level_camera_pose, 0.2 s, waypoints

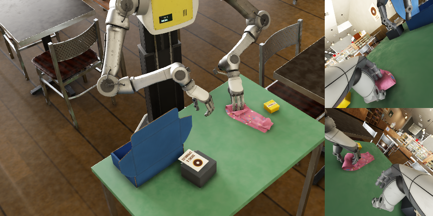R 87 1417 1473, 0 100 0, 90 0 -44, 36, tips 14 25 134, 25 77 135, 7 77 135, -11 77 131. L 254 1513 1585, 3 97 -23, -13 23 96, 36, tips 14 -25 134, 25 -77 135, 7 -77 135, -11 -76 132. Base. Camera 1536, -5 69 73, 100 8 0
R522854618500600500590500456036t500500500i500500500m500500500r500500500 L564878646503597477487523596036t500500500i500500500m500500500r500500500 B500500500

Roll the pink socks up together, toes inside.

Rr500500499 L564879646503598480486520597028t501496500i500504500m500505500r500505500
